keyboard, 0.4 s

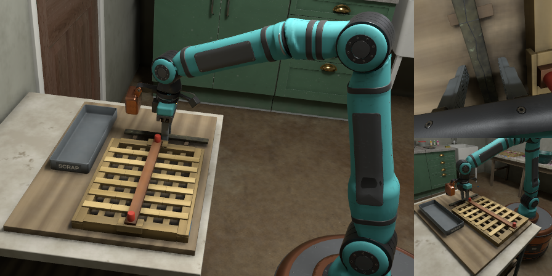R -57 829 1358, 0 100 0, -10 0 -99, 42. Camera 1621, 4 52 85, 100 -8 0

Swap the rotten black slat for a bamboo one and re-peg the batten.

> d1 x40
